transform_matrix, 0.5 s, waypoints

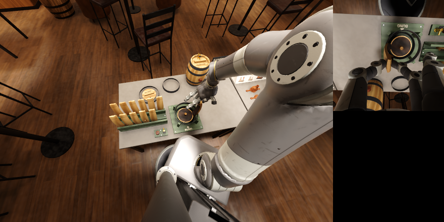R 439 154 257, 0 0 -100, -61 79 0, 9, tips 0 -17 175, 30 103 173, 0 15 178, -30 98 175. Base. Camera -6 185 917, 37 20 -91, 47 -88 0
matrix: -0.789 -0.614 0.003 0.439 -0.614 0.789 0.000 0.154 -0.002 -0.002 -1.000 0.257; gripper: 0.009; thumb: 0.000 -0.017 0.175; index: 0.030 0.103 0.173; middle: 0.000 0.015 0.178; ring: -0.030 0.098 0.175
base: 0.000 0.000 0.000

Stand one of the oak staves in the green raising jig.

matrix: -0.789 -0.614 -0.001 0.439 -0.614 0.789 0.008 0.155 -0.004 0.006 -1.000 0.254; gripper: 0.016; thumb: 0.000 -0.022 0.176; index: 0.030 0.104 0.173; middle: 0.000 0.019 0.178; ring: -0.030 0.099 0.175
